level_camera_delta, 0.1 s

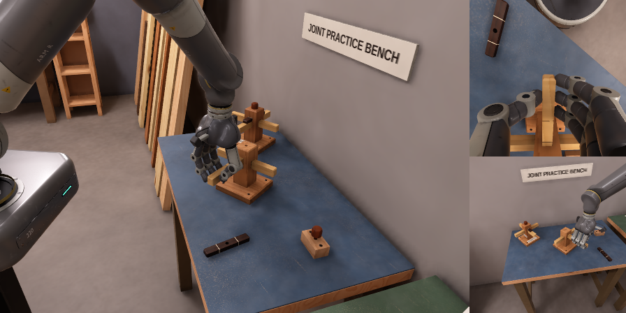R -34 509 797, -2 100 4, -78 -4 62, 14, tips 0 -18 174, 30 18 177, 0 19 177, -30 20 178. Camera 631, 1 50 87, 100 -2 0

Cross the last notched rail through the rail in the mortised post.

R513499518500500499486t500516493i500490496m500490496r500489496
